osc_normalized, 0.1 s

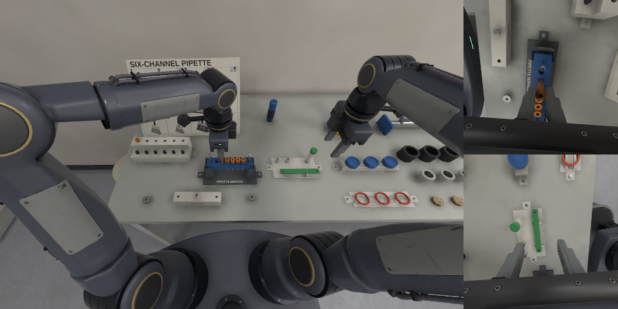R 341 -332 977, 1 0 -100, -100 9 -1, 50. L 380 -8 937, 0 0 -100, 100 -9 0, 15. Base. Head -6 55. Camera 43 -8 1406, 56 -6 -82, -10 -100 0

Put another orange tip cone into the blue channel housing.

[0.000, 0.000, 0.000, 0.000, 0.000, 0.000, 0.09, 0.000, -0.002, -0.071, 0.000, 0.000, 0.000, 0.80, 0.000, 0.000, 0.000, 0.000, 0.000]
